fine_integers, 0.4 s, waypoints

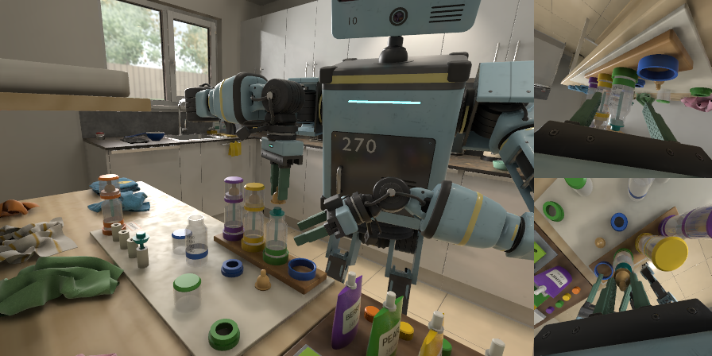R 369 -156 191, 1 0 -100, -57 -82 -1, 25. L 351 -101 101, 29 -81 -51, 94 33 1, 72. Base. Camera 907 128 380, -83 -49 -25, -51 86 3
36946,-15563,19118,-29927,9304,-139,2512,35119,-10064,10132,12761,17809,-7130,7199,0,0,0

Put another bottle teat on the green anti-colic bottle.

37053,-15722,17109,-29924,9319,-124,2459,35136,-10071,10120,12784,17803,-7139,7199,-26,4,-3
